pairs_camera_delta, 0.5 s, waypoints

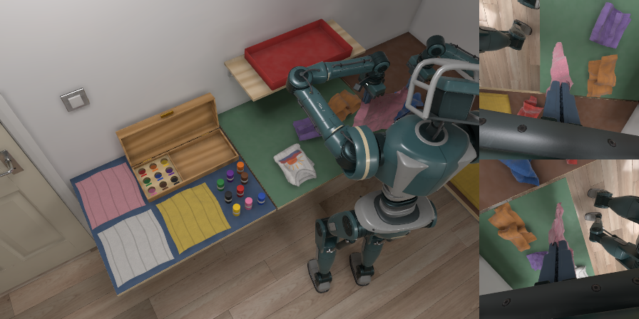R 706 -305 1634, -10 56 83, 39 79 -48, 2. L 511 -241 1590, 6 51 86, -38 -78 50, 2. Base. Camera 1570, 2 -54 -84

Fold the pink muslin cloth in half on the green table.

R: position x=+7 y=+20 z=+9 rotation rx=+0.0 ry=+0.0 rz=-0.1 grip=-2 | L: position x=+3 y=+22 z=+9 rotation rx=+0.0 ry=+0.1 rz=+0.1 grip=-2 | base forward=+0 left=+0 turn_left=+0.0
